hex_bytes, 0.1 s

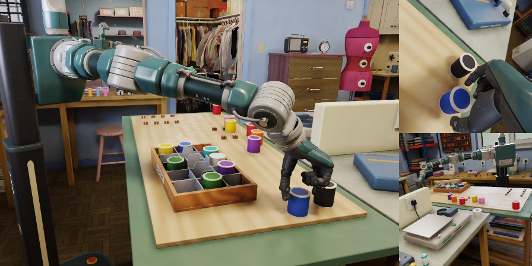R 223 306 588, -1 100 0, 94 1 34, 40, tips 15 9 124, 15 84 125, 7 44 74, -10 41 66, -21 39 60. Base. Camera 369, 0 29 96, 100 -1 0

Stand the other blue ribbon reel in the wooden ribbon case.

8117F57FF800800800BAB80084D8008007C0800800800800800800800800800800800800800
